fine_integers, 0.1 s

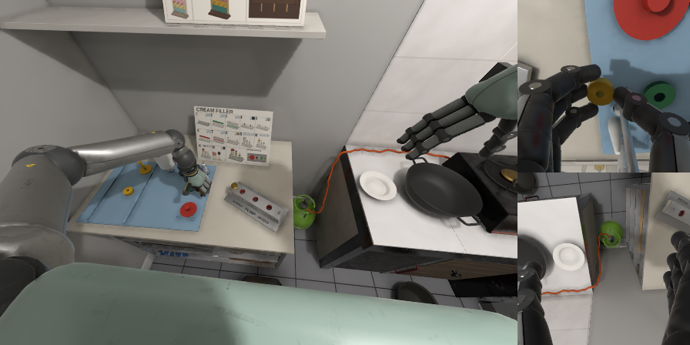R 409 -342 1361, 0 0 -100, 0 100 0, 126, tips 0 -75 145, 23 74 147, 0 74 147, -23 74 147. L 527 327 891, 1 0 -100, 12 99 0, 24, tips 0 18 144, 23 -12 145, 0 -23 147, -23 -12 145. Base. Camera 129 8 1605, 60 6 -80, 10 -99 0
40916,-34196,136066,-10,-31396,12,12610,0,-7534,14507,2303,7367,14673,0,7367,14673,-2303,7367,14673,52689,32684,89131,1841,31299,-34,2396,0,1828,14360,2303,-1194,14472,0,-2337,14736,-2303,-1178,14471,0,0,0

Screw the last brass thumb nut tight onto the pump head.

40901,-34245,136060,-11,-31398,-13,12610,0,-7528,14510,2303,7360,14675,0,7360,14675,-2303,7360,14675,51768,27779,90550,-1030,31343,-28,938,0,932,14015,2303,-1133,14444,0,-992,14333,-2303,-1117,14443,2,3,-2
